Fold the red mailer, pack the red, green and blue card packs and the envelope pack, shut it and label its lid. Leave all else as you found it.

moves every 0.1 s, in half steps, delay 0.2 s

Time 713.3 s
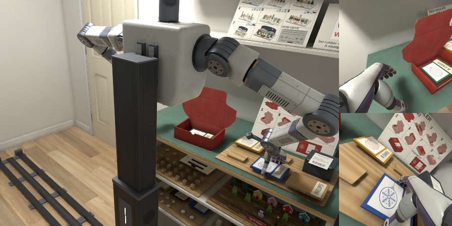C523 R620675505501600501566499575096t519482621i522609621m504609621r487616618l472605602e613574424 L490645611532591472434500425083t515502624i521404626m504404626r487403621l473406607e398547595

Rt496512502m500489502
Rt496514502
Rt498516503i500491502
Rt499518503
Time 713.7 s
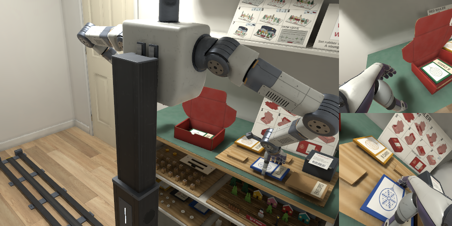C523 R620675506501600501566499575096t516483621i521604622m504605623r487611620l472604602e613574424 L490645611532591472434500425083t515502624i521404626m504404626r487403621l473406607e398547595

Rt501519504m500490501
hold
hold
R500488500
R500470502
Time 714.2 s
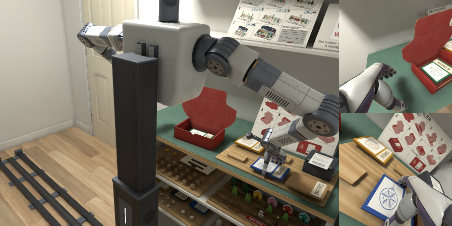C523 R620675505501600501566499575096t516486621i522606622m504606623r487611620l472604602e613574424 L490645611532591472434500425083t515502624i521404626m504404626r487403621l473406607e398547595

R497436505
R487410513
R477406530
R466420550
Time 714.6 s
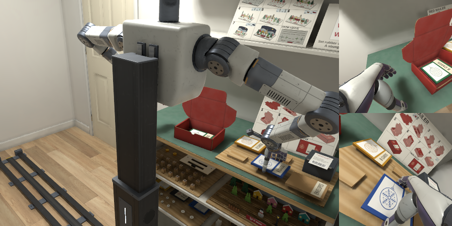C523 R619669506501600501566499575096t517486622i522606622m504606623r487611620l472604602e613570422 L490645611532591472434500425083t515502624i521404626m504404626r487403621l473406607e398547595

R458452570500496500500
R450478587e516542565
R446494596500496502500
R446496595500496500500
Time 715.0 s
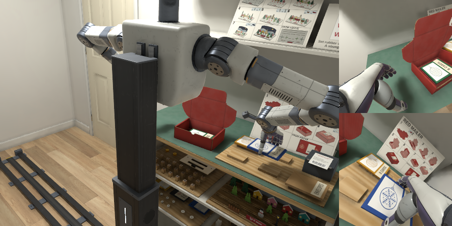C523 R613653515501600501565499576096t517486622i522606622m504607623r487611620l472604602e615567423 L490645611532591473434500425083t515502624i521404626m504404626r487403621l473406607e398547595

R445498592500496500500
R441496591500496500500e498554594
R436498586e493548595
R429498580e485546593
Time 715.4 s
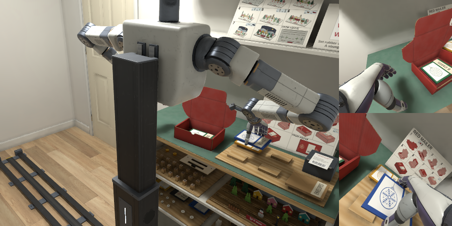C523 R602652534500600501563499577096t517487622i522607621m504607623r487611620l472604602e617579440 L490645611532591472434500425083t515502624i521404626m504404626r487403621l473406607e398547595

R419500570500498500500e476548589
R412500562e469548585
R410502556e463546582
R406502555e457542583
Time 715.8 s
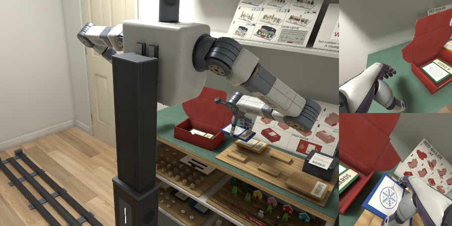C523 R589652549500600501562499578096t517488623i522608621m504608623r487611620l472604602e614589460 L490645611532591473434500425083t515502624i521404626m504404626r487403621l473406607e398547595

R407504557e450540585
R410506562e444536586
R414508565e440532583
R416508565e435526582
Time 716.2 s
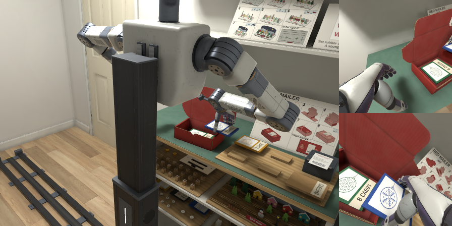C523 R568653562500600501562499579096t517488623i522608621m504608623r487611620l472604602e605598477 L490645611532591473434500425083t515502624i521404626m504404626r487403621l473406607e398547595

R416510565e431520579
R422510563e432514573
R450506542
hold
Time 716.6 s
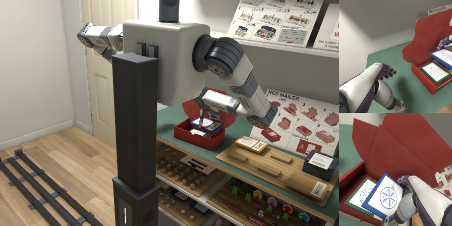C523 R551655575500600500562500579096t517488623i522608621m504608623r487611620l472604602e592603493 L490645611532591473434500425083t515502624i521404626m504404626r487403621l473406607e398547595

hold
hold
R500498498
R502514502
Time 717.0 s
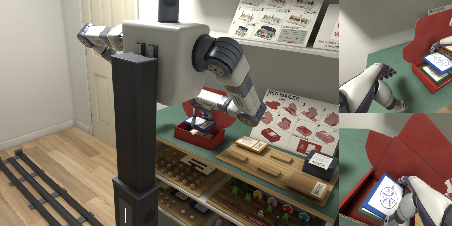C523 R544656581500600500562499579096t518488623i522608621m504608623r487611620l472604602e586604499 L490645611532591472434500425083t515502624i521404626m504404626r487403621l473406607e398547595

R503542507
R503566505
R500572500e481514494
R499566496e483512494
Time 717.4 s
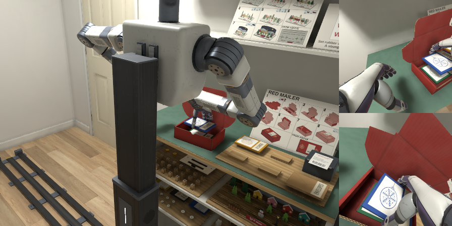C523 R545659581500600500562499579096t518488623i522608621m504608623r487611620l472604602e585605499 L490645611532591472434500425083t515502624i521404626m504404626r487403621l473406607e398547595

R498552498e484510497
R498534498e490510498
R500514500
hold
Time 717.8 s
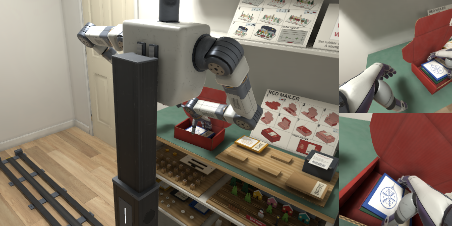C523 R545673581500600500562500579096t518488623i522608621m504608623r487611620l472604602e582608497 L490645611532591472434500425083t515502624i521404626m504404626r487403621l473406607e398547595

hold
Rt500513502i500491502m500491501
Rt500504501i500497501m500497501
Rt500499500i500501500m500501500r500501499l500501499
Rt499496499i500503498m500503498r500504498l500504497
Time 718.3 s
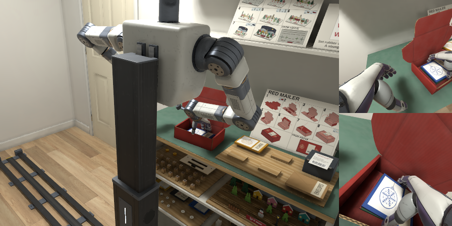C523 R545674581500600501562499579096t518488623i522608621m503608623r487611620l472604602e581609497 L490645611532591472434500425083t515502624i521404626m504404626r487403621l473406607e398547595

R500500500t499496499i500504497m500504497r500504497
Rr500502499l500503498
R500494500i500501500m500500499
R500456502i500496502m500496502
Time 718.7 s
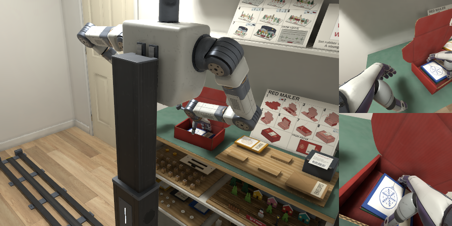C523 R545675581500600501562499579096t518484622i522611619m503611621r487614618l473605602e581609497 L490645611532591472434500425083t515502624i521404626m504404626r487403621l473406607e398547595

R504416501t500498499i500493504m500495503
R514402485t500498499i500492504e540474497
R528414465t499496497i500498502m500500501r500499500e551474483
R551438448t498498498i500502500m500502500l499503498e561476458
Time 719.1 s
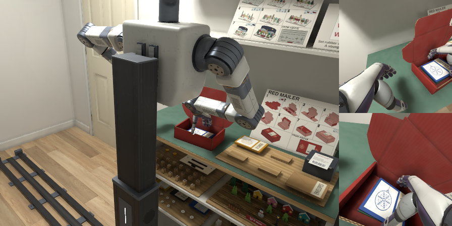C523 R545666581500600501562499579096t517483621i522610620m503610622r487615618l473605602e583607497 L490645611532591472434500425083t515502624i521404626m504404626r487403621l473406607e398547595

R569466438t498500499i500504499m500503500r500498501e565478437
R585484433i499503499e566476423
R588492436e564472416
R590496438i500502500e558468417
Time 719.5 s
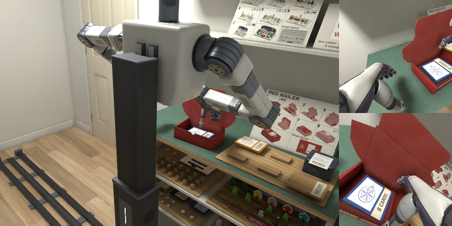C523 R556652570500600501562499579096t516481619i522609622m503611623r487613618l473605602e595602490 L490645611532591472434500425083t515502624i521404626m504404626r487403621l473406607e398547595

R591498442i500501500e554462416
R595498443e548458414
R594498445e541456417
R595498443t500501501e535452418
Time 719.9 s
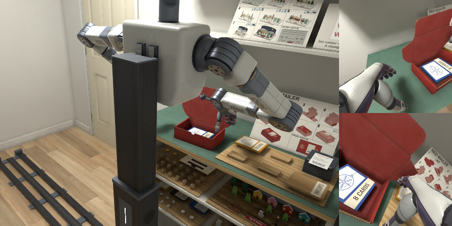C523 R575651558500600501562499579096t515482619i521611621m503611623r487612619l473606601e608596472 L490645611532591472434500425083t515502624i521404626m504404626r487403621l473406607e398547595

R589498440l499503498e529450416
R583498430e522448413
R575500422500502500500e514450411
R570500415l499504497e508446410
